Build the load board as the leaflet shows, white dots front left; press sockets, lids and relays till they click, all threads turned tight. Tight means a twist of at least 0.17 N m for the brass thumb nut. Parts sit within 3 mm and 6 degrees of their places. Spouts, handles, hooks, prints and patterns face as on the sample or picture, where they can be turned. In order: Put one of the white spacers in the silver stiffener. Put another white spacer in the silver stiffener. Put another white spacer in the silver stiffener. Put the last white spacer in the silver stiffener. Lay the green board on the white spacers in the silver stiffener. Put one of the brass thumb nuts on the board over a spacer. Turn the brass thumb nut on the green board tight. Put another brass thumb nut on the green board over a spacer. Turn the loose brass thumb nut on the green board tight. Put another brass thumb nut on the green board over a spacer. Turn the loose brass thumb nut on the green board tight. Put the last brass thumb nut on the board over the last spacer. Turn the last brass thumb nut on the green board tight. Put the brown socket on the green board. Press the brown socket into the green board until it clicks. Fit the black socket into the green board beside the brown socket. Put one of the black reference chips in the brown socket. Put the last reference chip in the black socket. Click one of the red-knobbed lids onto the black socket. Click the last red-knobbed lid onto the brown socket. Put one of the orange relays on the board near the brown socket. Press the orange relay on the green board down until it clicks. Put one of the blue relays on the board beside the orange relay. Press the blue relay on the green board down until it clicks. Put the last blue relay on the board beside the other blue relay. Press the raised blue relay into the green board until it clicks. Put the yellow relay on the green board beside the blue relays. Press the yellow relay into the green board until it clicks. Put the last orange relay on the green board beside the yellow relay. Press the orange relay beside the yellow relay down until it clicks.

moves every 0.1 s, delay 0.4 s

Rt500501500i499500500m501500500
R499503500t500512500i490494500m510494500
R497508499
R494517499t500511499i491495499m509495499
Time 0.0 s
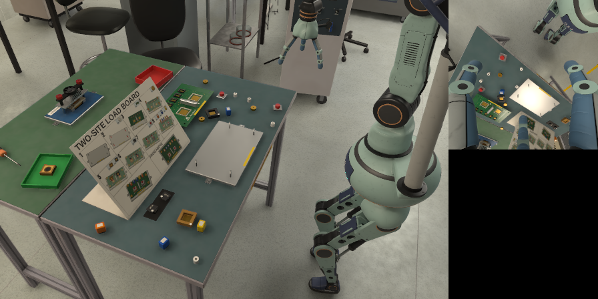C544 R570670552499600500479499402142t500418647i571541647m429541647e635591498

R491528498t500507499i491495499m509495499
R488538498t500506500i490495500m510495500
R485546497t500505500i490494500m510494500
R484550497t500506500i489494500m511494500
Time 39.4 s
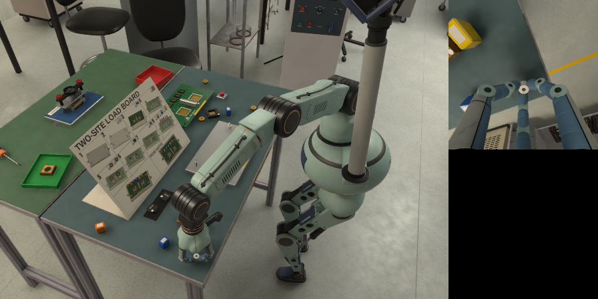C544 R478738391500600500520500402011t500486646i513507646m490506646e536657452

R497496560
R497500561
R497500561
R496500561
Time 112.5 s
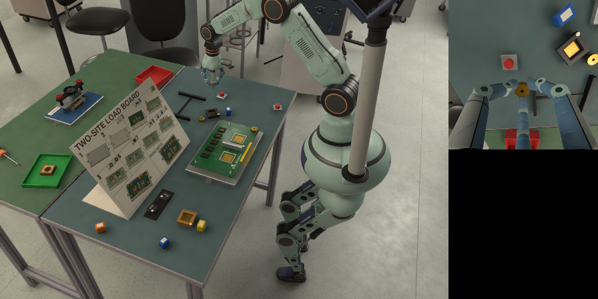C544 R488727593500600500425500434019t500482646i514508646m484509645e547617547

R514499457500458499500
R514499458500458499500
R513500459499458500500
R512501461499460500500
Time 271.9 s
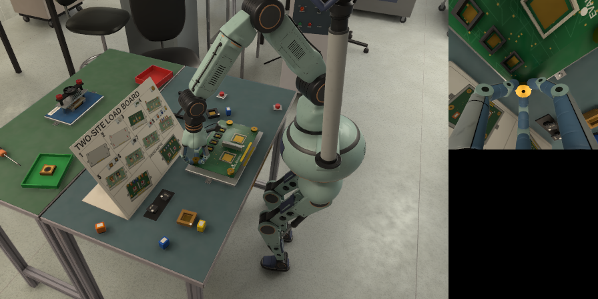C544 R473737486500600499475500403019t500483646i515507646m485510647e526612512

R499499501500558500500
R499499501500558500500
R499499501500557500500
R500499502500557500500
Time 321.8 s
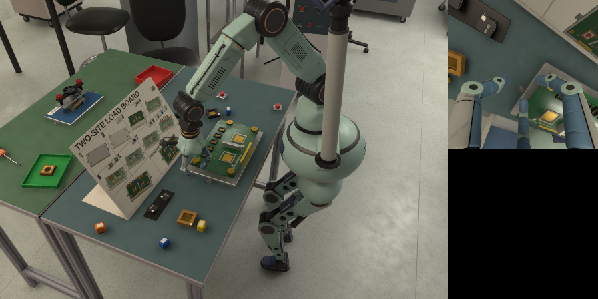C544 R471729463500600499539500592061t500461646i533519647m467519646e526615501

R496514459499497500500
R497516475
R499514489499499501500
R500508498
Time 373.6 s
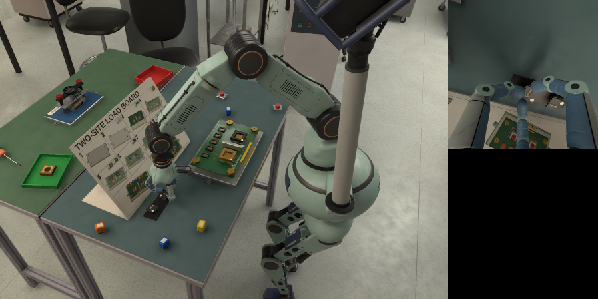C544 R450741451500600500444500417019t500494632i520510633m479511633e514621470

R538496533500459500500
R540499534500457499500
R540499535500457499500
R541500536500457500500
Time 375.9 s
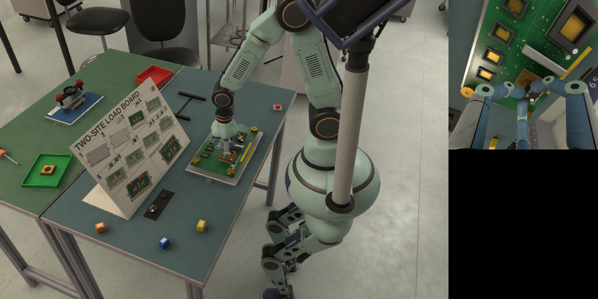C544 R499734494502600498593498462019t500494632i520510633m479510633e545599489

R499506500
R500505501
R500500500m505499498
hold
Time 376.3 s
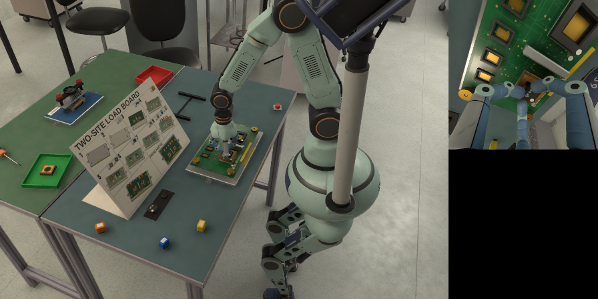C544 R498736494503600498593497462019t500494632i520510633m479510633e542600489

hold
hold
hold
hold
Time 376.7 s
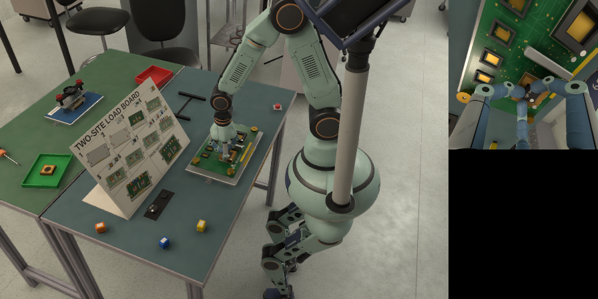C544 R498737494503600498593497462019t500494632i520510632m479510633e542600489

hold
Ri497500499m502499499
Rt500499500i501500500m499500500
Rt500497500i502501500m498501500
Rt500495500i504502500m496503500
Rt500481500i510506503m490506504
Rt500480502i510507505m490507506
Ri509507505m491507507
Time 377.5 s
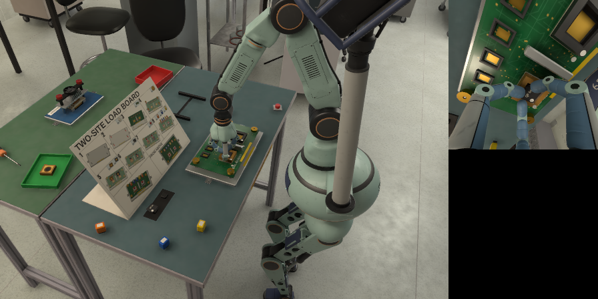C544 R498737494503600498593497462021t500493632i521510632m478511633e542600489

R501501500t500493500i508506504m491507506
Ri508506504m491507506
Ri507506503m490508505
Ri506505503m490508505
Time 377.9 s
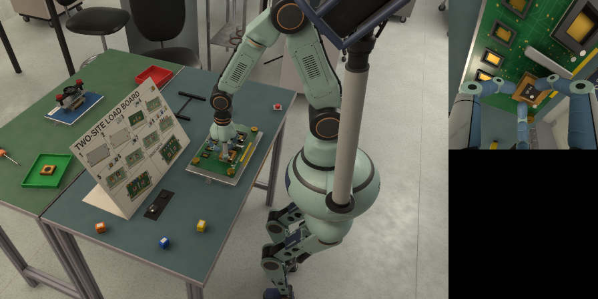C544 R498736494502600498593497462043t500474633i527515635m473514635e542600489

Ri506504503m489509505
Ri501500500
R501503499501500499500i494496494m489509505
Ri490494494m489509505
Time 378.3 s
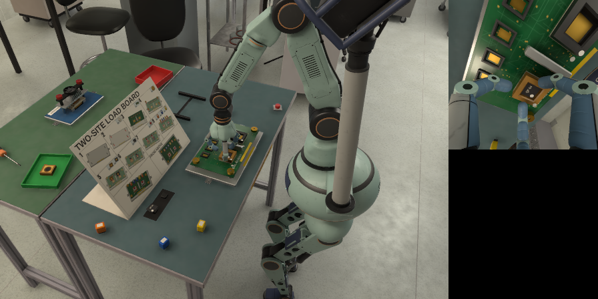C544 R498736494503600498593497462050t500472632i533519638m471516637e543600489

Ri491495495m495504501
R499498499501501501500i493496498m508495494
R496494497501502501500i492496497m513491491
R491492492500507500500i496498499m512492493
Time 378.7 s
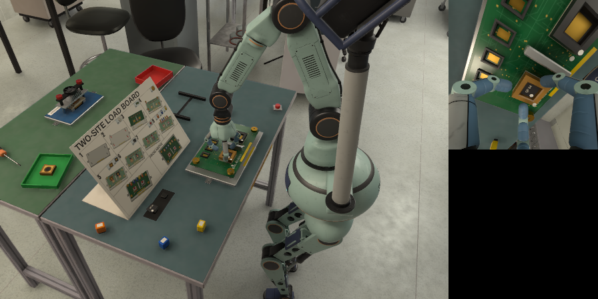C544 R499736494504600498592496462057t500472632i531518635m462523641e542600489

R484493485500514500500t500498502m502498499
R476495476501521500500t500498500m503497498
R468497469501527500500t500499500m502498499
R461499463501533501500t500502499
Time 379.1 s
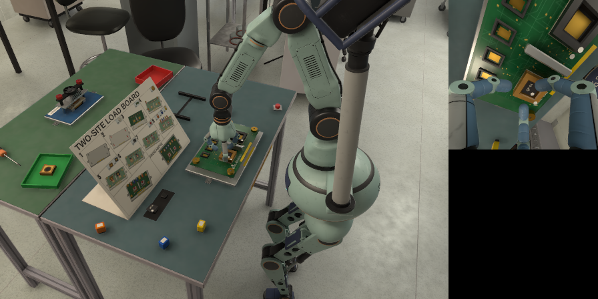C544 R497734492503600499590497457043t500472632i524514632m472517634e543600488

R457500460501536501500t500500499i498499499m500500499
R457500458500538501500t500503499i496498498m504498498
R457500458500538501500t500501500i501500500m501500500
R456500458500538501500i502501501
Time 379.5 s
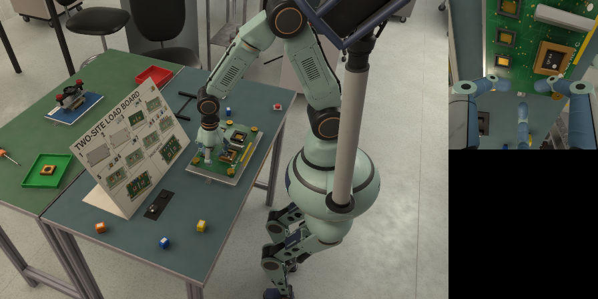C544 R483733479502600500566498425042t500470633i524514632m475514633e536603483

R456500458500538501500
R457501460500537501500
R459502461500536501500
R465504467500531501500
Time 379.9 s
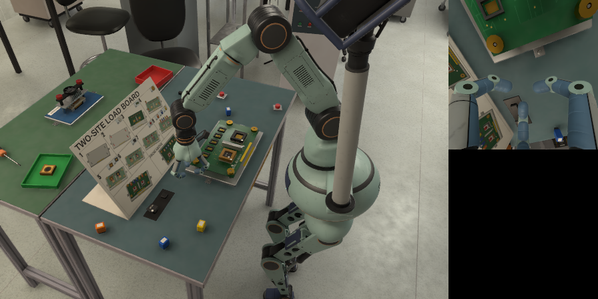C544 R464732461502600500516499401039t500472632i523513632m476514632e525611475

R472507473500525502500
R481510482499517502500
R490511490499509501500
R496508496499504500500
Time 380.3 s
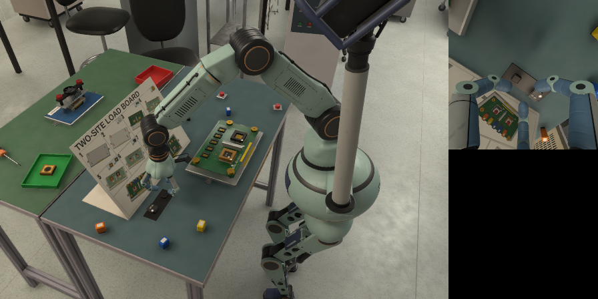C544 R444734442501600500460501409040t500472632i524514633m476514633e514623467

hold
R500501501
hold
hold
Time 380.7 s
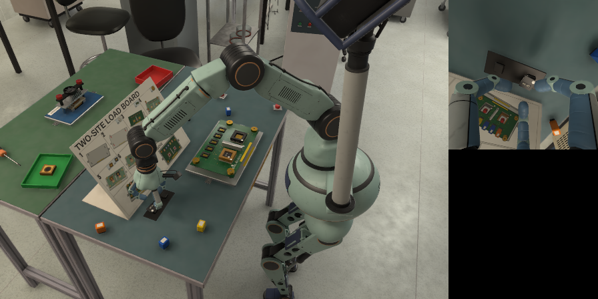C544 R440737438501600499448500415040t500472632i524514633m476514633e509629463

R500500500
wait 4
R500500501
hold
hold
R500501500
R500505500
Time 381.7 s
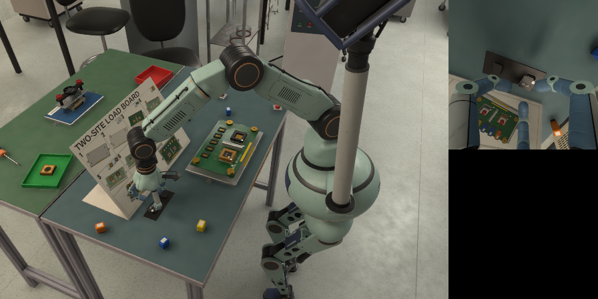C544 R440737438500600499448499415040t500472632i524514633m476514633e509629464

R500510501
R500513501
R500513500
R500512500
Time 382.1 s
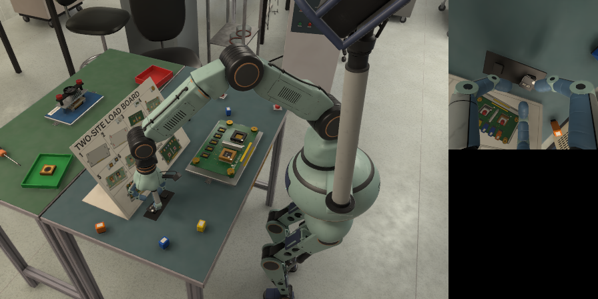C544 R440738439500600499448499415040t500472632i524514633m476514633e509629464

R500510500
R500505500
hold
R500500500t500505500i496497500m504497500
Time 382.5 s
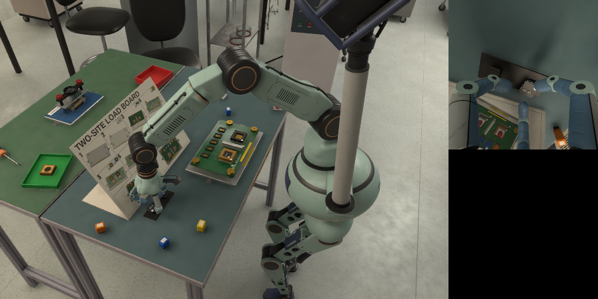C544 R440744439501600499448499415040t500472632i524514633m476514633e507632463

hold
Ri496497500m504497500
Rt500503500i495498500m504498500
Ri498499500m502499500
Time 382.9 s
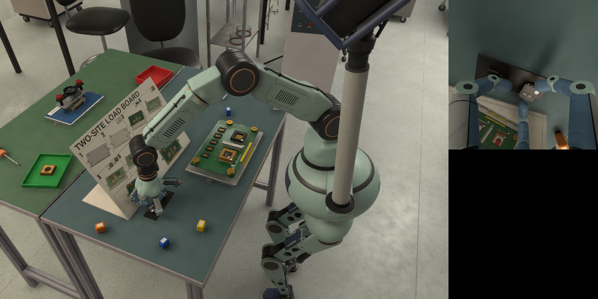C544 R440745439500600499448499415039t500473632i524514633m476514633e507633463

Rt500503500i500501499m500500499
Rt500503500i500501499m500501499
Rt500504500
hold
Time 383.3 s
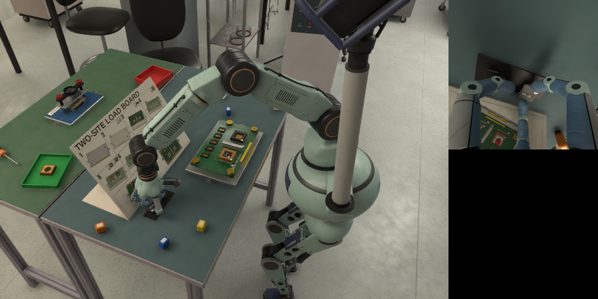C544 R440745439500600499448499415030t500478632i521511633m479511633e507633463

Rt500503500
Rt500503500
Rt500503500
Rt500503500
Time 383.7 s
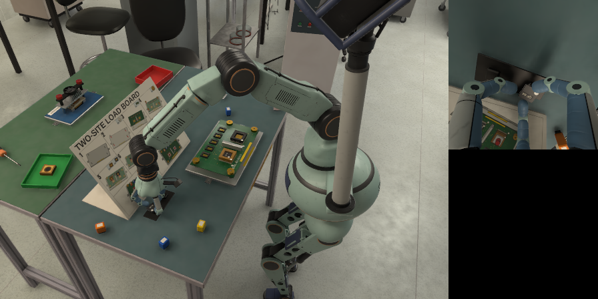C544 R440745439500600499448499415028t500482632i521512633m479512633e507633463

Rt500503500
Rt500503500
Rt500503500
Rt500503500
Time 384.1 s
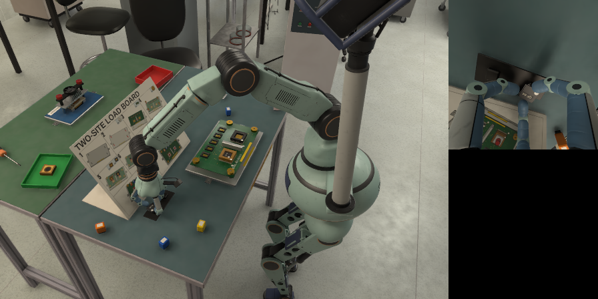C544 R440745439500600499448499415026t500485632i521512633m479512633e507633463

Rt500503500
Rt500503500
Rt500504500
hold
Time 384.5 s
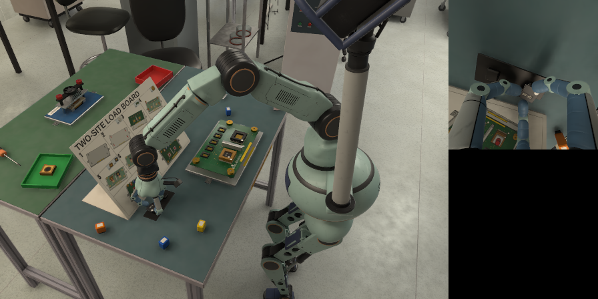C544 R440745439500600499448499415024t500489632i521512633m479512633e507633463

Rt500504500
Rt500500499i498499499m502499499
Rt500500499i496498498m504498498
hold
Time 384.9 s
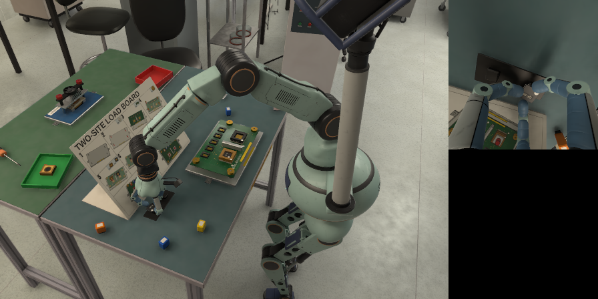C544 R440745439500600499448499415021t500493632i521512633m479512633e507633463

Rt500501499i495498498m505498498
Ri495498498
hold
hold
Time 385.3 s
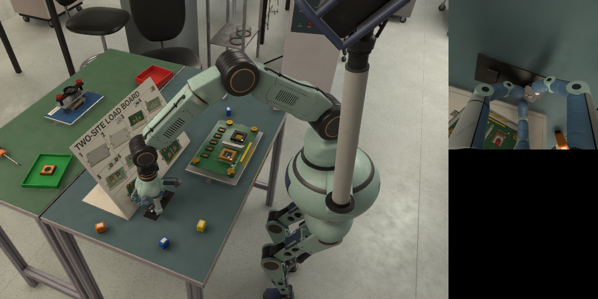C544 R440745439500600499448499415020t500494632i521511632m479511632e507633463

R500494500
R501485502
R506475507
R513469514
R523472526500499500500
R533481537500498500500
